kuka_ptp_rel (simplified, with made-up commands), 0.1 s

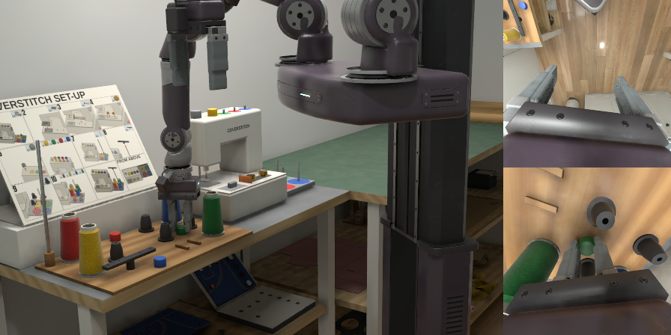R joints 26 54 60 62 -3 3 90, 337 -324 28, 0 0 -100, 92 -40 0, 25. L joints -1 14 -3 126 0 43 25, 374 181 433, 0 0 -100, -40 92 0, 94. Torso joints 943. Base. Camera 582 1254 537, -26 -94 -23, -96 27 -3

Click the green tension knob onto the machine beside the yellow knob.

R: PTP_REL {A1 0.29, A2 -4.32, A3 3.10, A4 0.29, A5 0.79, A6 0.90, A7 -1.08}
R: GRIP(0.3)
L: PTP_REL {A1 0.03, A2 -0.18, A3 0.16, A4 -0.01, A5 0.01, A6 0.02, A7 -0.03}
